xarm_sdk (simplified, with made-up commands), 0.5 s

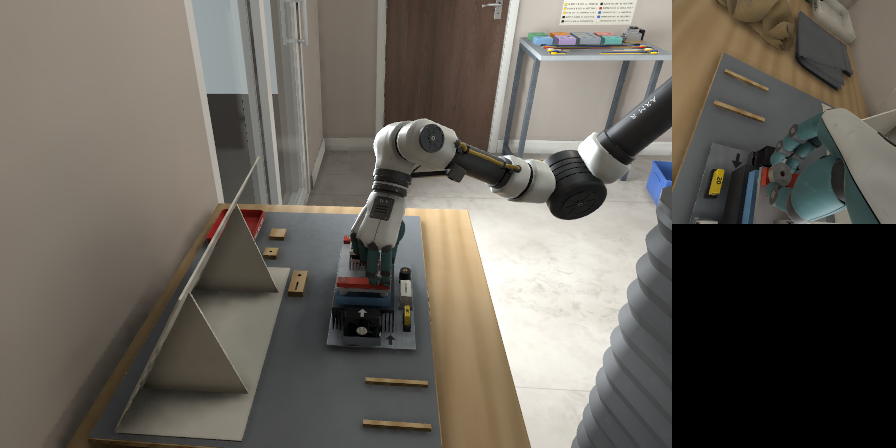R 504 -253 954, -1 -1 -100, 57 82 -1, 15, tips 15 32 124, 24 62 125, 5 62 125, -10 41 58, -21 40 53. Base. Camera 703 396 1466, -15 -84 -52, -98 19 -2
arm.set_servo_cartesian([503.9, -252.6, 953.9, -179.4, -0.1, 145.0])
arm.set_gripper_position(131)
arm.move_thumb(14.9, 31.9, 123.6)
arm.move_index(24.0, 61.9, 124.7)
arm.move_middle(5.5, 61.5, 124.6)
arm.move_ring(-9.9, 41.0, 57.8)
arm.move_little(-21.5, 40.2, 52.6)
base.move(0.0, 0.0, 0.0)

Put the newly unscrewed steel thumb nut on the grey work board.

arm.set_servo_cartesian([505.0, -251.4, 956.6, -180.0, -0.2, 159.4])
arm.set_gripper_position(0)
arm.move_thumb(13.9, 40.0, 121.6)
arm.move_index(23.0, 57.4, 123.7)
arm.move_middle(6.5, 58.5, 123.6)
arm.move_ring(-9.9, 42.1, 56.1)
arm.move_little(-21.4, 41.1, 51.2)
base.move(0.1, 0.0, 0.0)
